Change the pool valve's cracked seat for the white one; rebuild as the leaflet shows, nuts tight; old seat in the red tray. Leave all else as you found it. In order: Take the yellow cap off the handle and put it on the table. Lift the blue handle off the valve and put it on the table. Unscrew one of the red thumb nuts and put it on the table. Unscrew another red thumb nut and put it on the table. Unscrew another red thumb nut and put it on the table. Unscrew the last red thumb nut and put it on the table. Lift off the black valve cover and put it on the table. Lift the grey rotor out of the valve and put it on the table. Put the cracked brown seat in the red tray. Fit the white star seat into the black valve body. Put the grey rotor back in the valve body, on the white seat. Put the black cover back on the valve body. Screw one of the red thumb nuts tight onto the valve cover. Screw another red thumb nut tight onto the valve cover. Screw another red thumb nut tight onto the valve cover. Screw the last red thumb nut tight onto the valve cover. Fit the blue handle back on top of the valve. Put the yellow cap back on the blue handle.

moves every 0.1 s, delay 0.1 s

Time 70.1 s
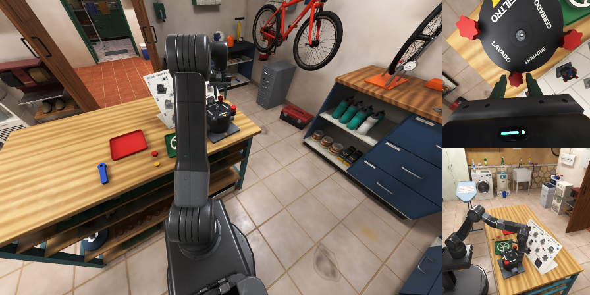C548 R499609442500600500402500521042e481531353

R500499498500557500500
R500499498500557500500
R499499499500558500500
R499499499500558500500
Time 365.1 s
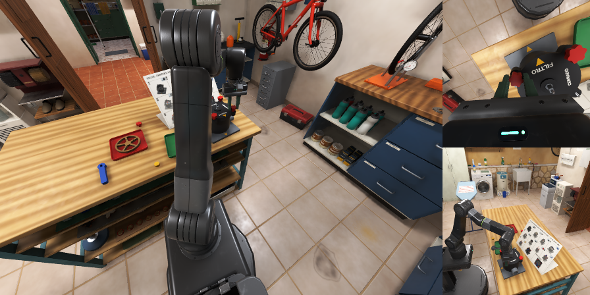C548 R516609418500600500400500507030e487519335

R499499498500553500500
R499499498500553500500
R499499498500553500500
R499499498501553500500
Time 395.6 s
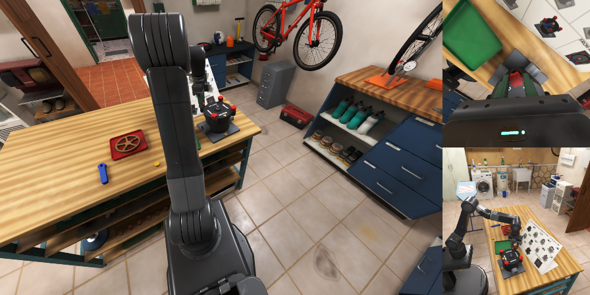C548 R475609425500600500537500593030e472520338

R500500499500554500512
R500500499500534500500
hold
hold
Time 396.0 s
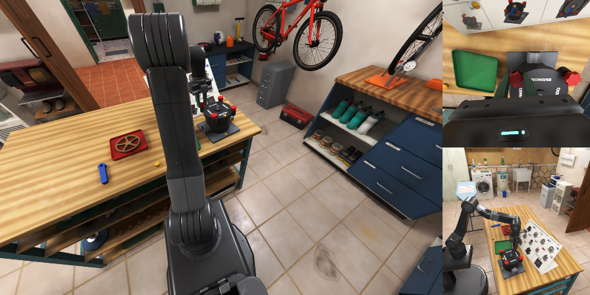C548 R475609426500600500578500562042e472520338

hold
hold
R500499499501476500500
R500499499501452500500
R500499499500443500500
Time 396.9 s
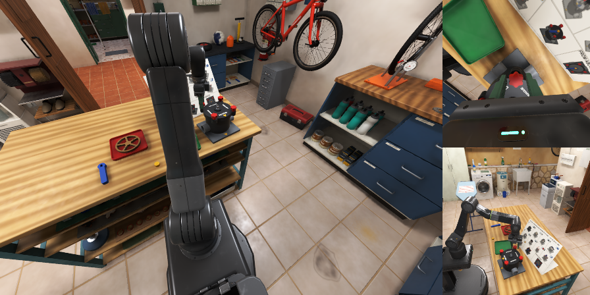C548 R475609425500600500468500595042e472520338

R500499499500443500500
R500499499500442500500
R500499499500442500500
R500499499500442500500
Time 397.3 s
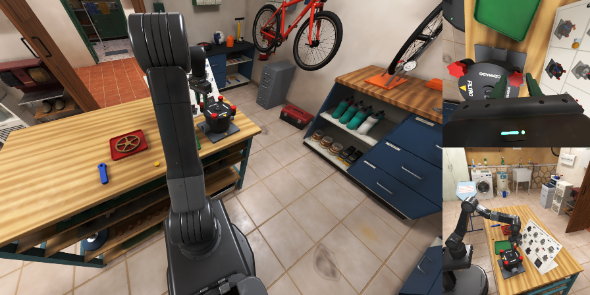C548 R475609425500600500411500546042e472520338

R500499499500442499500
R500499499500442499500
R499499499500442500500
R500499499500443500500
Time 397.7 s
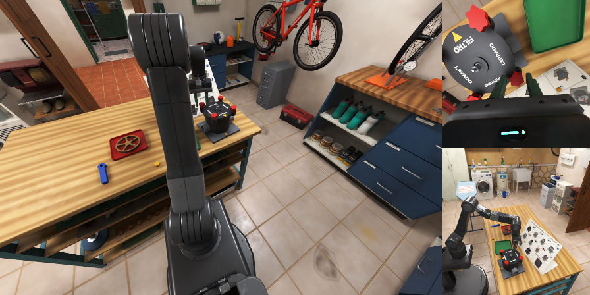C548 R475609426500600500408500462042e471520338

R500499499500443500500
R500499498500442500500
R500500499500442500500
R500499499500442500500
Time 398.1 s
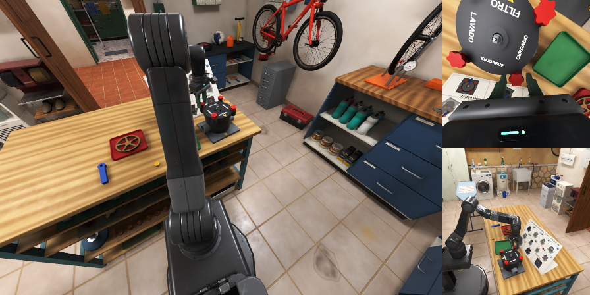C548 R475609425500600500470500405042e472520338

R500499499500442500500
R500499499501443500500
R500499499501443500500
R500499498500442500500
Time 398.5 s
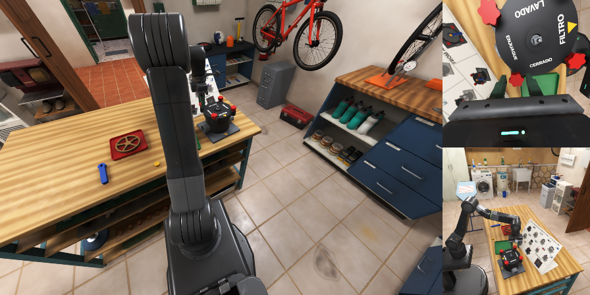C548 R475609426500600500553500415042e472520337

R500499499500446500460
R500499499500466500460
R500499499500488500460
hold
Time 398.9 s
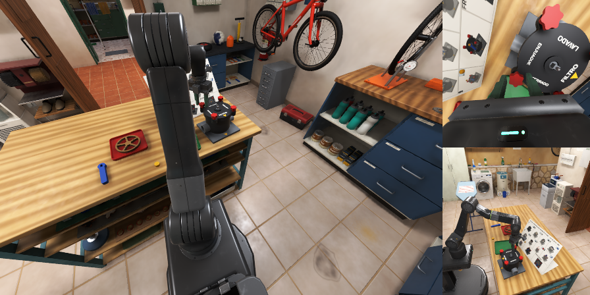C548 R475609425500600500593500463033e472520338

R500500499500500500490
R500500499500500500490
R500500499500501500490
hold
hold
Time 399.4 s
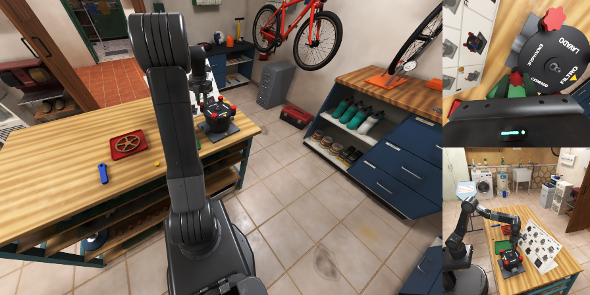C548 R475609426500600500593500463030e472520338

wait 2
R500500499500524500500
R500500499500548500500
R500500499500557500500
R500500499500558500500
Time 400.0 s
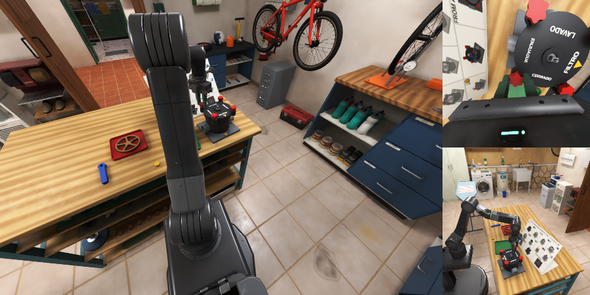C548 R475609426500600500567500426030e472520338

R500500499500558500500
R500500499500558500500
R500500499500558500500
R500500499500557500500
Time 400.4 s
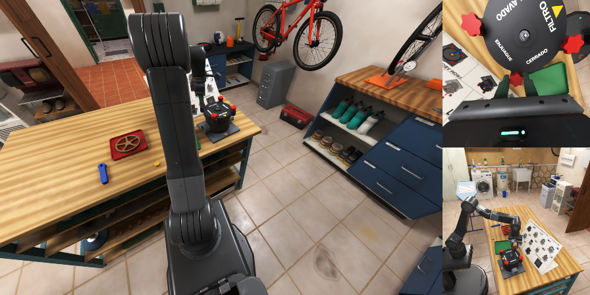C548 R475609426500600500486500401030e472520338

R500500499500557500500
R500500499500558500500
R500500499500558500500
R500500499500558500500
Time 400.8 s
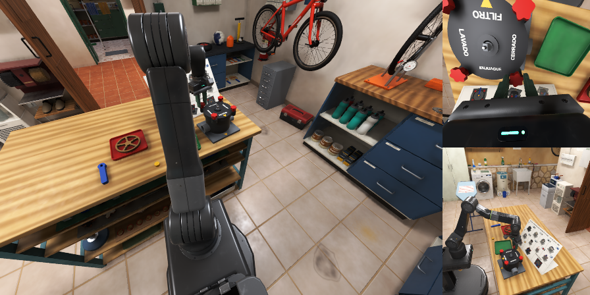C548 R475609425500600500415500447030e472520338

R500500499500558500500
R500500499500558500500
R500500499500558500500
R500500499500558500500
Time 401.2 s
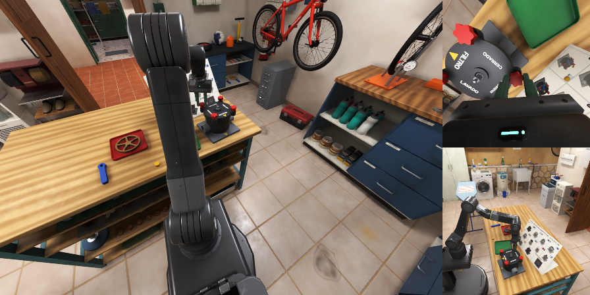C548 R475609425500600500405500531030e471520338

R500500499500558500500
R500500499500558500500
R500500499500557500500
R500500499500557500500
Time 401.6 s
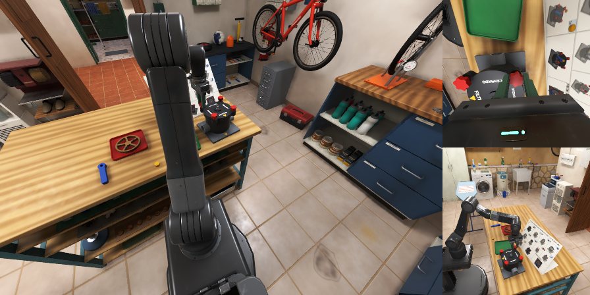C548 R475609425500600500473500596030e471520338

R500500499500558500500
R500500499501558500500
R500500499501558500500
R500500499500554500512
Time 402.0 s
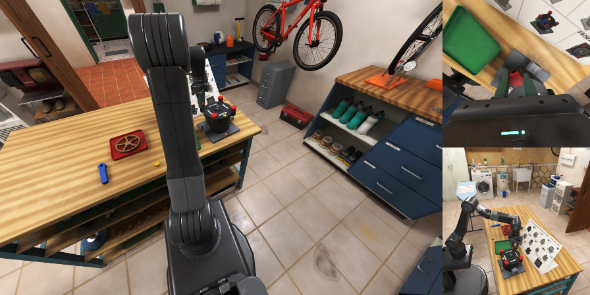C548 R475609425500600500547500588030e471520338

R500500499500534500500
hold
hold
hold
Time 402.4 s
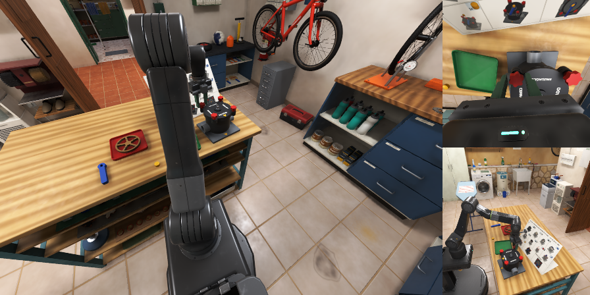C548 R475609425500600500578500562042e472521338

R500499499501500500500
R500499499
hold
hold
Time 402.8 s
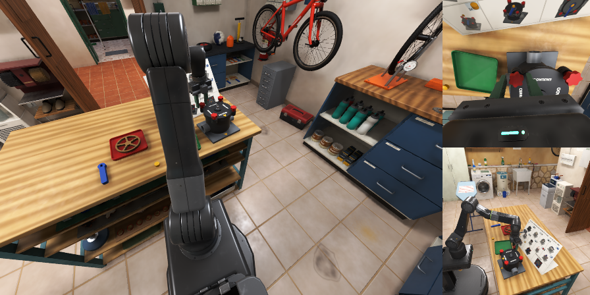C548 R475609425500600500578500562042e472520338

R500499499500476500500
R500499499500451500500
R500499499500443500500
R500499499500443500500
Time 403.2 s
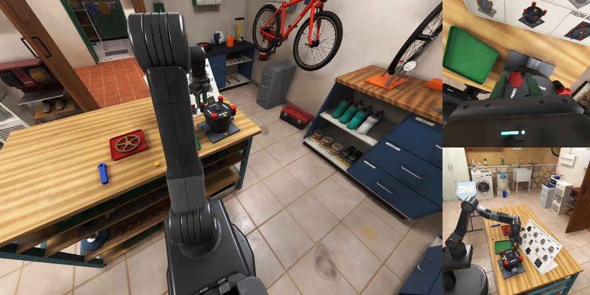C548 R475609426500600500522500598042e472520338

R500500499500442500500
R500500499500442500500
R500499498500442499500
R500499498500442500500
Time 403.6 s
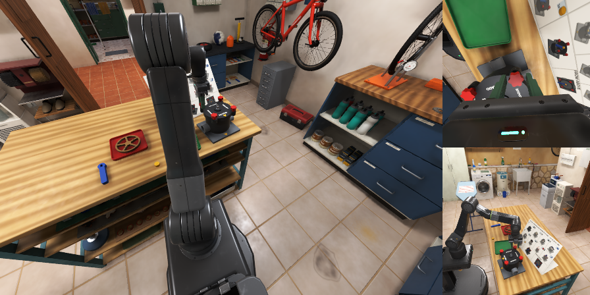C548 R475609425500600500439500579042e472520338

R500499499500442500500
R500499500500443500500
R499499499500443500500
R500500499500442500500
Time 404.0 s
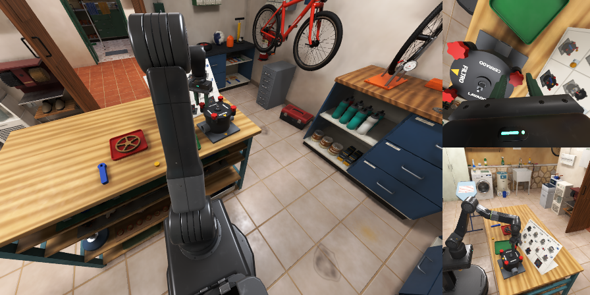C548 R475609425500600500400500504042e472520338

R500499499500442500500
R500499499500442500500
R500499498500442500500
R500499498501442500500
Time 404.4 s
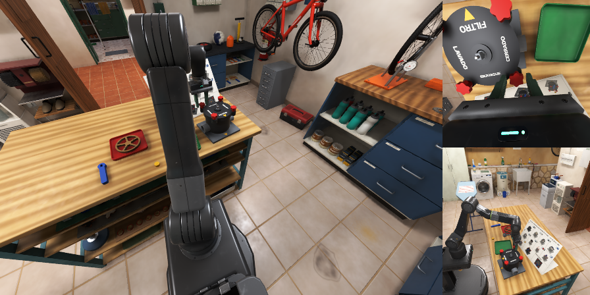C548 R475609425500600500425500434042e472520338

R500499499501443500500
R500499499500443499500
R500500499500442499500
R500500499500442500500
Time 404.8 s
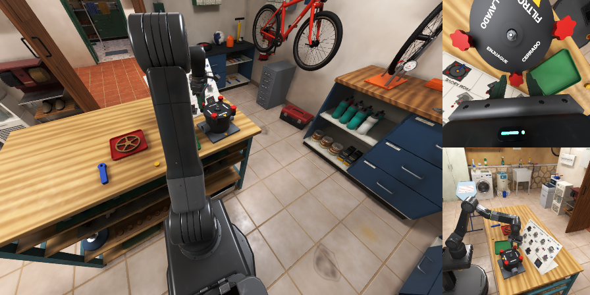C548 R475609425500600500513500401042e471520338

R500499499500442500500
R500499499500442500500
R500499499500443500500
R500499499500447500460
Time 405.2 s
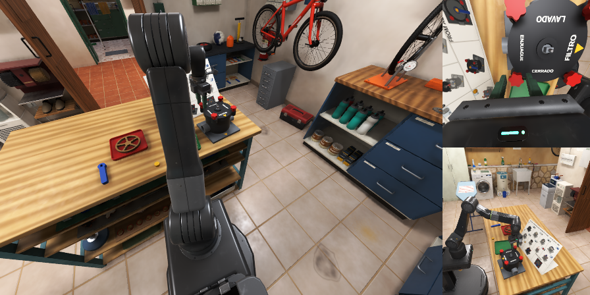C548 R475609425500600500584500445042e472520338

R500499499500466500460
R499499499500488500460
R500500499501498500463
hold
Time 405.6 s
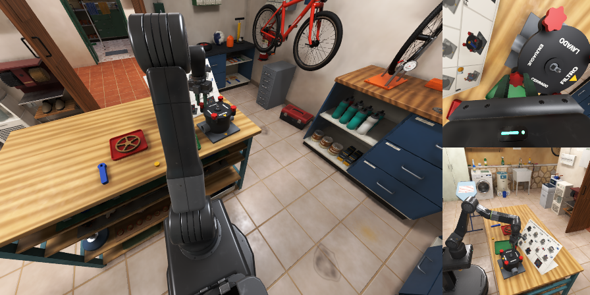C548 R475609426500600500593500464030e471520338

hold
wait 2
R500500499500523500500
R500500499500545500500
R500500499500553500500
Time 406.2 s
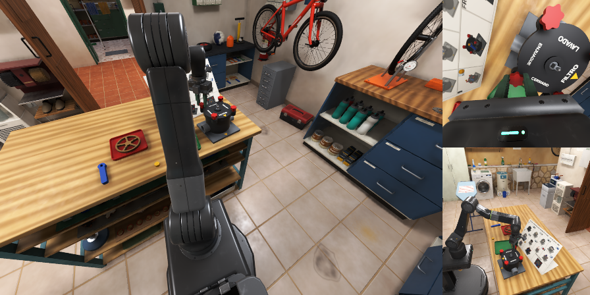C548 R475609426500600500582500443030e472520338

R500500499500553500500
R500500499500553500500
R500500499500553500500
R500500499500554500500
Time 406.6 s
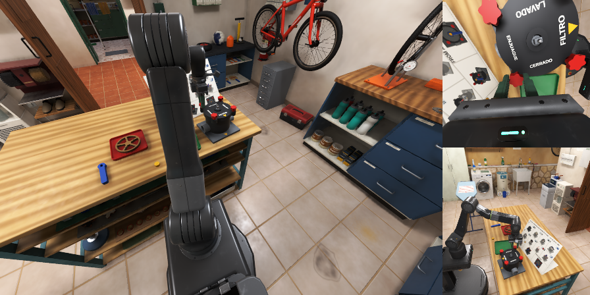C548 R475609426500600500517500401030e471520338

R500500499501554500500
R500500499501553500500
R500500499501553500500
R500500499501553500500
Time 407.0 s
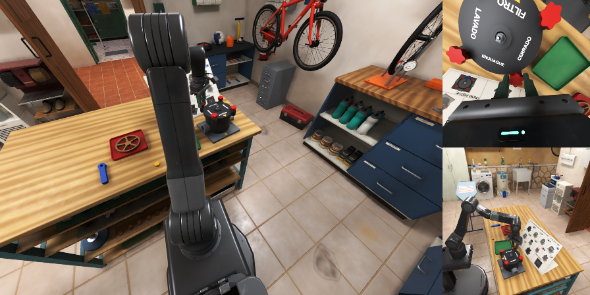C548 R475609425500600500440500420030e472520338

R500500499501553500500
R500500499501553500500
R500500500501554500500
R500500500501554500500
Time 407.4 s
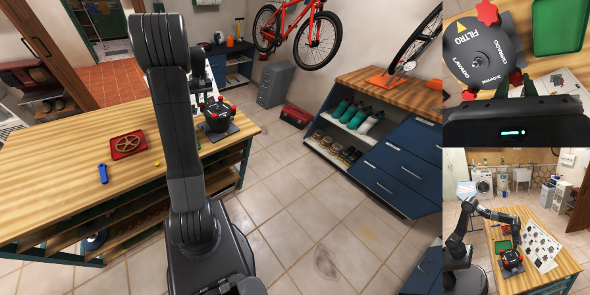C548 R475609425500600500401500487030e472520338

R500500500501553500500
R500500500501553500500
R500500500501553500500
R500500499501553500500
